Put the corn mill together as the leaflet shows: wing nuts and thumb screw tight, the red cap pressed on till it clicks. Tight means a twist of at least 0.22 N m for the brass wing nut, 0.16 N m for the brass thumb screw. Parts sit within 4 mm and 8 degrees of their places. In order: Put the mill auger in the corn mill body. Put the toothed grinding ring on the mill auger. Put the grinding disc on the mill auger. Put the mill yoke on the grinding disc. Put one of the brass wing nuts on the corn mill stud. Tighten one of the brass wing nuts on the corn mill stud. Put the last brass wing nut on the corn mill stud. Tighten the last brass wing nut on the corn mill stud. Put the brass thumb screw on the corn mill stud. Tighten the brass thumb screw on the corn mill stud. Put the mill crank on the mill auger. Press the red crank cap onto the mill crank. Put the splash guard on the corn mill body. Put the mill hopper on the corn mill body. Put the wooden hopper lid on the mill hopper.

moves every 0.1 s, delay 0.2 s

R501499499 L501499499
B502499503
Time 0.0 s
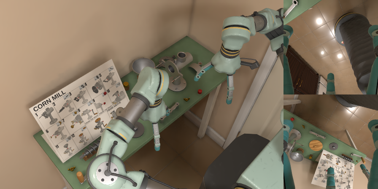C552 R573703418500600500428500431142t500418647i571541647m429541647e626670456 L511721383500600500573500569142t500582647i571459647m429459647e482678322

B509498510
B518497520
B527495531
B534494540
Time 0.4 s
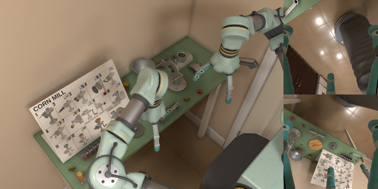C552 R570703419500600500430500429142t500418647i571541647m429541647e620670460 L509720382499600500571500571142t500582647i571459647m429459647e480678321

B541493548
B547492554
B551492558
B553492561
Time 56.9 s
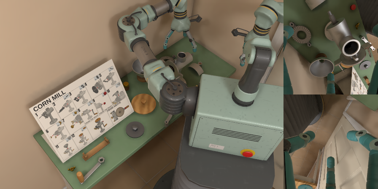C552 R618725469500600500578500563069t500458646i537521646m464521647e684662445 L552752526511598486564482426142t500589642i573458644m427457644e495699487

L496515545
L497525533
L498535520
L499543507
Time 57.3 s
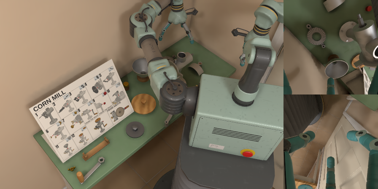C552 R618725469500600500578500563069t500458646i537521646m464521647e684662445 L550756544511598486564482425142t500594640i581453640m419454639e508700492

L500545501
L500546498
L501546497501500500500
L501545497
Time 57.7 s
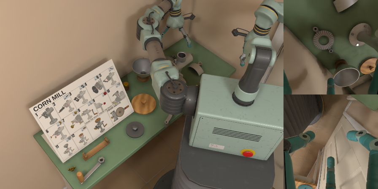C552 R618725469500600500578500563069t500458646i537521646m464521647e684662445 L550771547511598486564482425142t500594640i581453640m419453639e510709493

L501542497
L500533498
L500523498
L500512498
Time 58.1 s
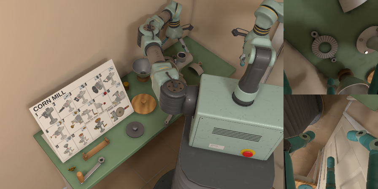C552 R618725469500600500578500563069t500458646i537521646m464521647e684662445 L550788547511598486564482425142t500594640i581453640m419453639e512718493

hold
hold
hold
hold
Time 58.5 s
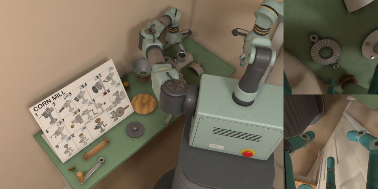C552 R618725469500600500578500563069t500458646i537521646m464521647e684662445 L550793547511598487564483425142t500594640i581453640m419453639e512721493

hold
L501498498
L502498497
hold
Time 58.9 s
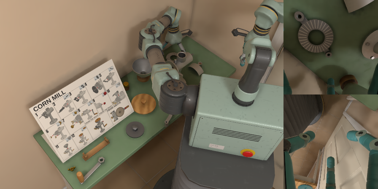C552 R618725469500600500578500563069t500458646i537521646m464521647e684662445 L550793547511598487564483425142t500594640i581453640m419453639e512721493

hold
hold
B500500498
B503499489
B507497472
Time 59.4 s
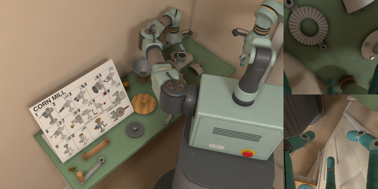C552 R618725469500600500578500563069t500458646i537521646m464521647e684662445 L550793547511598487564483425142t500594640i581453640m419453639e512721493

B510495457
B511494452
B510495461
B506497478
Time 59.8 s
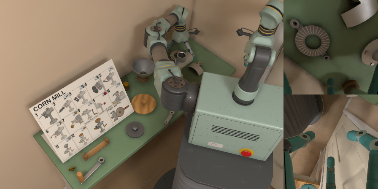C552 R627725468500600500583500556069t500458646i537521646m464521647e692663437 L566793552510598486557482420142t500594640i581453640m419453639e527721502

hold
hold
hold
hold
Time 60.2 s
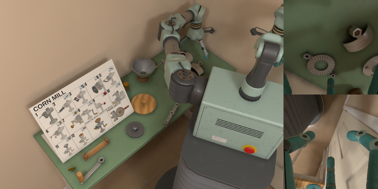C552 R634725468500600500586500551069t500458646i537521646m464521647e695662434 L578793554509599485552483417142t500594640i581453640m419453639e532720506

hold
hold
hold
hold
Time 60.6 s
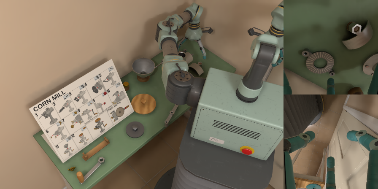C552 R633725468500600500586500551069t500458646i537521646m464521647e695663434 L577793554509598485552483417142t500594640i581453640m419453639e532721505

hold
hold
hold
L490500496498497499500
